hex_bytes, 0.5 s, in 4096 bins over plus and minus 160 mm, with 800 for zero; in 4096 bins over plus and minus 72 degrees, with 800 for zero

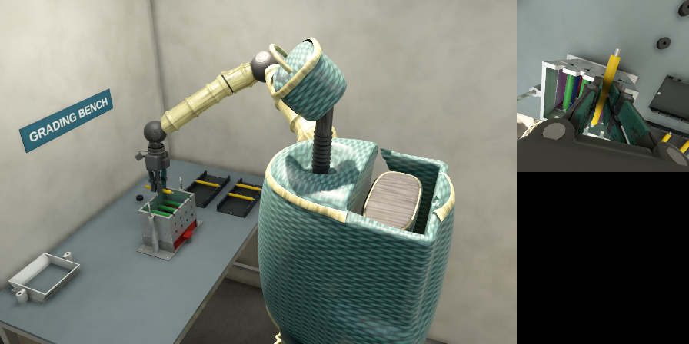R -405 883 1425, -5 99 -11, 38 12 92, 13. Base. Camera 1084, 0 50 87, 100 1 0

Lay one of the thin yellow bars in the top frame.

5924298B783E803802EB3800800800
